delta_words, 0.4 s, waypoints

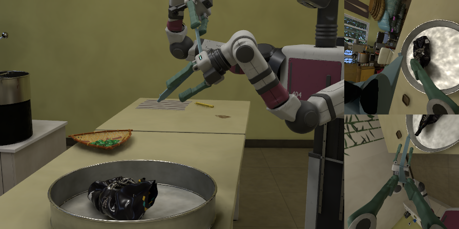R 77 42 1385, -2 59 -81, 59 66 47, 16. L 15 203 1239, -80 58 18, 59 66 47, 42. Camera 567, 0 21 98, 100 1 0

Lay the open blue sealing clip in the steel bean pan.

R down 1 near 1 tipaway 0 close 16 L right 26 down 5 near 40 tipaway 0
